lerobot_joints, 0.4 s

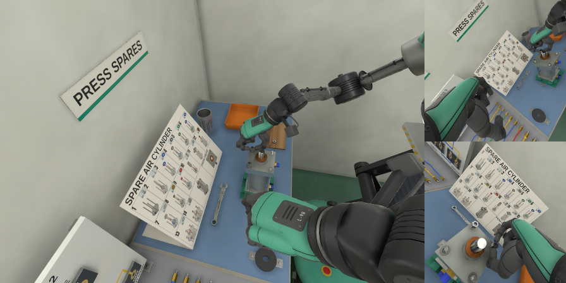R joints 41 14 -47 99 17 -85 37, 512 3 184, -1 1 -100, 98 22 -1, 7, tips 19 31 107, 20 60 107, 6 45 63, -10 43 56, -22 42 51. L joints 46 87 -30 117 91 -67 6, 439 322 362, 1 0 -100, -91 42 -1, 32, tips 16 -15 108, 16 -79 108, 6 -43 74, -10 -40 66, -21 -39 59. Torso joints 358. Base. Camera 475 453 729, 25 -63 -74, -96 -26 -10
{"right_j1.pos": 40.6, "right_j2.pos": 14.2, "right_j3.pos": -46.5, "right_j4.pos": 98.7, "right_j5.pos": 17.4, "right_j6.pos": -84.8, "right_j7.pos": 37.0, "right_grip.pos": 7, "right_thumb_x.pos": 18.9, "right_thumb_y.pos": 30.8, "right_thumb_z.pos": 106.6, "right_index_x.pos": 19.7, "right_index_y.pos": 60.5, "right_index_z.pos": 107.2, "right_middle_x.pos": 6.2, "right_middle_y.pos": 45.3, "right_middle_z.pos": 62.9, "right_ring_x.pos": -10.2, "right_ring_y.pos": 42.9, "right_ring_z.pos": 56.0, "right_little_x.pos": -21.9, "right_little_y.pos": 41.9, "right_little_z.pos": 51.0, "left_j1.pos": 45.7, "left_j2.pos": 86.9, "left_j3.pos": -29.6, "left_j4.pos": 117.5, "left_j5.pos": 90.9, "left_j6.pos": -66.7, "left_j7.pos": 5.6, "left_grip.pos": 33, "left_thumb_x.pos": 15.9, "left_thumb_y.pos": -14.5, "left_thumb_z.pos": 107.6, "left_index_x.pos": 15.8, "left_index_y.pos": -78.8, "left_index_z.pos": 107.7, "left_middle_x.pos": 6.3, "left_middle_y.pos": -43.5, "left_middle_z.pos": 74.1, "left_ring_x.pos": -9.5, "left_ring_y.pos": -39.9, "left_ring_z.pos": 66.1, "left_little_x.pos": -21.4, "left_little_y.pos": -39.1, "left_little_z.pos": 59.5, "t1.pos": 358.2, "forward.pos": 0.0, "left.pos": 0.0, "turn_left.pos": 0.0}

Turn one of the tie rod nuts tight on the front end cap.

{"right_j1.pos": 45.7, "right_j2.pos": 19.7, "right_j3.pos": -44.8, "right_j4.pos": 90.5, "right_j5.pos": 51.7, "right_j6.pos": -72.7, "right_j7.pos": -10.4, "right_grip.pos": 8, "right_thumb_x.pos": 17.7, "right_thumb_y.pos": 30.9, "right_thumb_z.pos": 106.3, "right_index_x.pos": 18.7, "right_index_y.pos": 62.8, "right_index_z.pos": 107.2, "right_middle_x.pos": 6.2, "right_middle_y.pos": 43.8, "right_middle_z.pos": 68.9, "right_ring_x.pos": -10.2, "right_ring_y.pos": 40.4, "right_ring_z.pos": 59.5, "right_little_x.pos": -21.4, "right_little_y.pos": 40.4, "right_little_z.pos": 53.5, "left_j1.pos": 45.7, "left_j2.pos": 86.9, "left_j3.pos": -29.6, "left_j4.pos": 117.4, "left_j5.pos": 90.9, "left_j6.pos": -66.6, "left_j7.pos": 5.5, "left_grip.pos": 33, "left_thumb_x.pos": 15.9, "left_thumb_y.pos": -14.5, "left_thumb_z.pos": 107.6, "left_index_x.pos": 15.5, "left_index_y.pos": -78.9, "left_index_z.pos": 107.7, "left_middle_x.pos": 6.3, "left_middle_y.pos": -43.5, "left_middle_z.pos": 74.2, "left_ring_x.pos": -9.6, "left_ring_y.pos": -39.8, "left_ring_z.pos": 66.1, "left_little_x.pos": -21.2, "left_little_y.pos": -39.1, "left_little_z.pos": 59.5, "t1.pos": 358.2, "forward.pos": 0.0, "left.pos": 0.0, "turn_left.pos": 0.0}
